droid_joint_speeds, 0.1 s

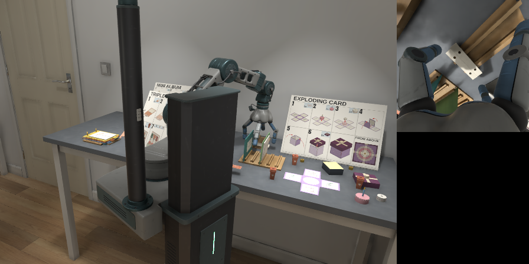R joints 73 26 43 73 0 64 58, 41 -631 53, 0 0 -100, -92 -40 0, 126, tips 0 -72 158, 124 0 138, 0 72 158, -124 0 138. Torso joints 583. Base. Camera -678 553 557, 66 -68 -33, -71 -70 3

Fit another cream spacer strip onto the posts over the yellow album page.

[-0.02, 0.03, 0.11, 0.07, 0.00, -0.18, -0.01, 0.21, 0.000, 0.000, 0.000, 0.000, 0.000, 0.000, 0.000, 0.000, 0.000, 0.000, 0.000, 0.000, 0.000, 0.000, 0.000, 0.00]
